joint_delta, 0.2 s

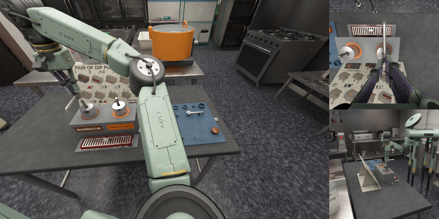R joints -25 114 -76 65 -73 111 -107, 506 501 1068, 0 0 -100, -39 92 0, 6. Torso joints 602. Base. Camera 235 25 1336, 69 22 -69, 30 -95 0

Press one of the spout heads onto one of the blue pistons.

R505494499511498494504494 B500500500
